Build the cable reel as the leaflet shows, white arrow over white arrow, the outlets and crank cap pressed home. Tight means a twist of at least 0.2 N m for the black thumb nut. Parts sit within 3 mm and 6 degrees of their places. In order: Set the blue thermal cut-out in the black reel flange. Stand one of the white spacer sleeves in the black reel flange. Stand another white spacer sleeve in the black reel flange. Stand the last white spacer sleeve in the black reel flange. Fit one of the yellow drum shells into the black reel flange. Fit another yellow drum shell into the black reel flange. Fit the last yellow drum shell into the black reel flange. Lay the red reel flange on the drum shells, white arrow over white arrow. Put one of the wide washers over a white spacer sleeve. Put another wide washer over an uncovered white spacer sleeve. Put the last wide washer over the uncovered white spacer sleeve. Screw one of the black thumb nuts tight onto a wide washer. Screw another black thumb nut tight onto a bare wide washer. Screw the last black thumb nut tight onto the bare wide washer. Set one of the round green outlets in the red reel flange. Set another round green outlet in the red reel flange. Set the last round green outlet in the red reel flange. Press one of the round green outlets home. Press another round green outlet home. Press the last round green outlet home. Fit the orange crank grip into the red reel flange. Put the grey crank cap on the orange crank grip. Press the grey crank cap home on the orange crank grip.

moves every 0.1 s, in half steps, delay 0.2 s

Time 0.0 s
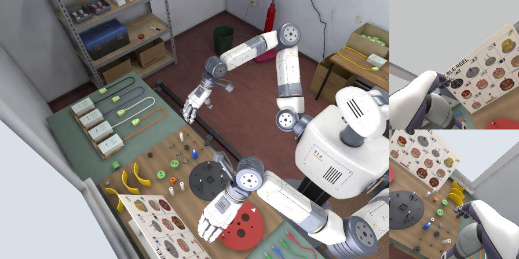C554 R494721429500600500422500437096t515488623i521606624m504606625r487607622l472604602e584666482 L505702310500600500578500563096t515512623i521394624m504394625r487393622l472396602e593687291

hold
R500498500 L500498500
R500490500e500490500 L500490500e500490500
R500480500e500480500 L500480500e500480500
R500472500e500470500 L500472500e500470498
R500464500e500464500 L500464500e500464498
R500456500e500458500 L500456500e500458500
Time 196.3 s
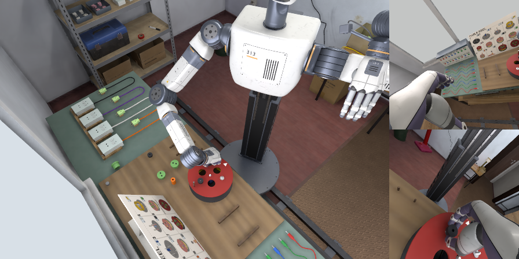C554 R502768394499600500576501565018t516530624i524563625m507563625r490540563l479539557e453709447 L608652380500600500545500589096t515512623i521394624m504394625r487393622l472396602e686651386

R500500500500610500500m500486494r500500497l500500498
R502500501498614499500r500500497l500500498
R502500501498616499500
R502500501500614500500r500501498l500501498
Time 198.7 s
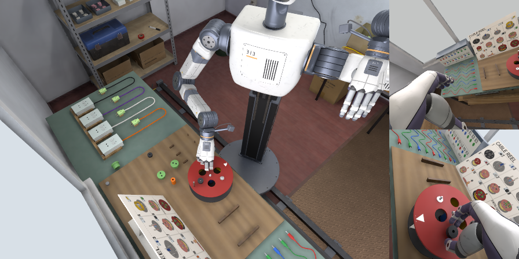C554 R502768394500600501498501400031t515524624i524570625m506570625r490540563l479539558e473732493 L608652380500600500545500589096t515512623i521394624m504394625r487393622l472396602e686651386

R497500501499388497500r500500502
R497500501501390498500e453452429
R498500499501388498500
R501498498499384497500
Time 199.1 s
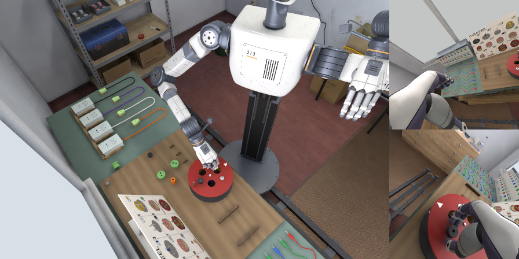C554 R502768394499600501572501430031t515524624i523570625m506570625r490540566l479539560e449715484 L608652380500600500545500589096t515512623i521394624m504394625r487393622l472396602e686651386

R501498498499382497500
R503498499501384498500t500504500i500496500m500495500
R501498498500384500500
R501498498500388500500t500504500i500496500m500494499
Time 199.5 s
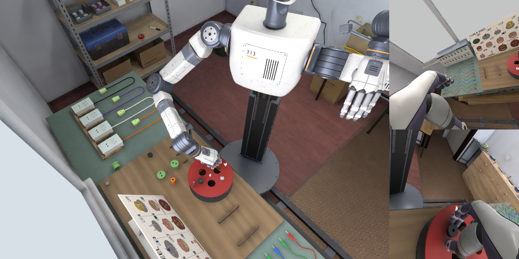C554 R502768394500600500600500505031t515524624i523570625m506570625r490540566l479539560e447711466 L608652380500600500545500589096t515512623i521394624m504394625r487393622l472396602e686651387

R500500500503424499500t500503500i500496500m500494499
R500500500502470501500t500503500i500501500m500499500
R499500502502532501500i500498499m500499499
R499500502500584500500t501514496i499493498m500494497r500500498l500500498
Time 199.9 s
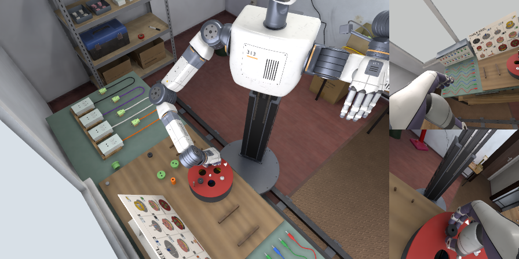C554 R502768394500600500577500564021t515528624i524566625m506563625r490540566l479539560e452709448 L608652380500600500545500589096t515512623i521394624m504394625r487393622l472396602e686651386

R499500502500608500500t503523491i498487496m500489495r500500497l501500497
R499500502500614500500t504525490i498487496m499489495r500500497
R501500503500614500500t505525490i498486496m499488495r500500497l501501497
R502498501498616499500t506524491r500500497
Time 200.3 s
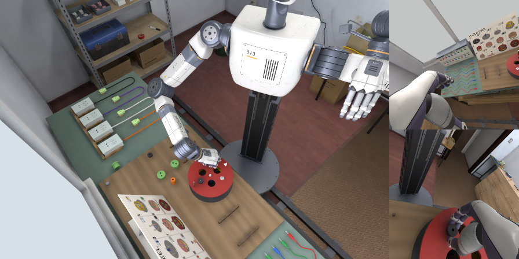C554 R502768393499600500599501511017t513531623i524564625m506562624r490540564l479539557e449711459 L608652380500600500545500589096t515512623i521394624m504394625r487393622l472396602e686651387

R503498502498612499500r500500497l500500498e509520594
R503498502498610499500t506525491m500489496r500500497l500500498e535538586
R504498500498608499500
R504498500499610502500t506525490r500501497l500501498
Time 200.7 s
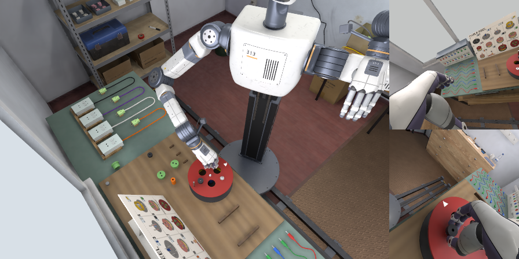C554 R502768394500600501575501434017t513531623i524564625m506561624r490540560l479540555e448713479 L608652380500600500545500589096t515512623i521394624m504394625r487393622l472396602e686651387

R504498500499612502500e609580548
R504498498499614502500
R504498498499614502500t507526490r499501499l500501499
R502498497499616502500t507524491i498489496m499490496
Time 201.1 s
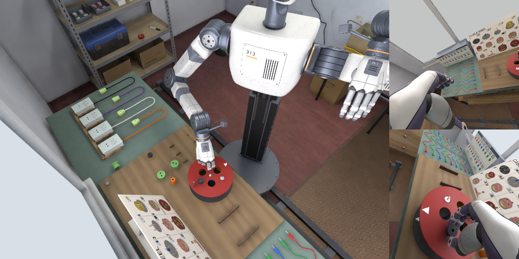C554 R502768394500600501506501400017t513531624i524563625m506561624r490541557l479541552e463726492 L608652380500600500545500589096t515512623i521394624m504394625r487393622l472396602e686651387

R502498497500616500500t503511497i499495498m500496498r500501500e649550464
R502498497500616500500t499500500i500501500m500501500r501499500l500499501e619532441
R502498497501584503500t499498500i500503500m500503500
R502498497501540503500t500496500i500505500m500504500
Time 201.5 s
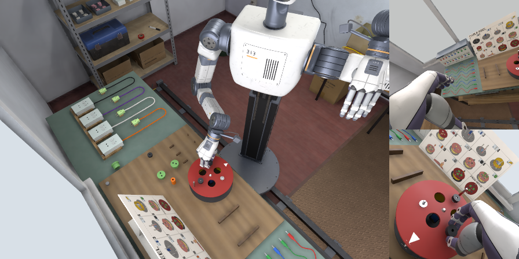C554 R502768394501600500430501429018t513529624i523564625m506561624r490542557l478542552e494740491 L608652380500600500545500589096t515512623i521394624m504394625r487393622l472396602e686651386

R501500498502480501500t503496500i500505500m500507500r500500503l500500502
R500500500500426500500t504496500r500499504l500500503
R499500502500394500500t502498500r499500507l500499503
R499500502500384500500l500500503
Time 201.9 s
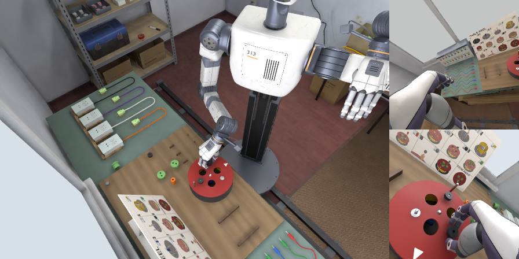C554 R502768393500600500422501438029t513525624i523569625m506568625r491540559l478541553e502742486 L608652380500600500545500589096t515512623i521394624m504394625r487393622l472396602e686651386

R500500500500384500500
R501498498499386497500m500500501r500500502l501500502
R500498500499386497500
R500498500499386497500
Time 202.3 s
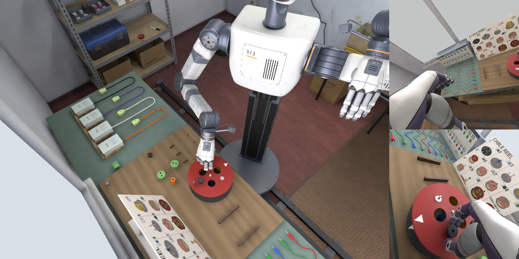C554 R502768394499600501492501400031t515523624i523569625m506570625r490540564l478540557e475733493 L608652380500600500545500589096t515512623i521394624m504394625r487393622l472396602e686651387

R497500501499388497500l500500501
R497500501499392497500
R498498499501392498500l500499501e470466424
R501498498501388498500
